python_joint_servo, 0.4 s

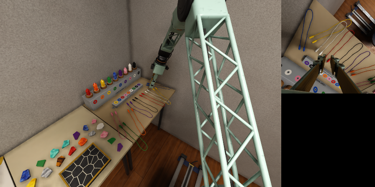R joints 0 47 86 20 43 82, 938 73 148, 9 23 -97, -99 12 -6, 22. Torso joints 155. Base. Head -2 40. Camera 65 207 774, 77 -3 -64, -4 -100 0
arm.servo_j([0.006, 0.829, 1.507, 0.346, 0.750, 1.426])
arm.gripper.move(0.022)
torso.move(0.155)
base.move(0.000, 0.000, 0.000)
head.move(-0.036, 0.697)

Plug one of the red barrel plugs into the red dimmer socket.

arm.servo_j([-0.005, 0.854, 1.560, 0.459, 0.592, 1.812])
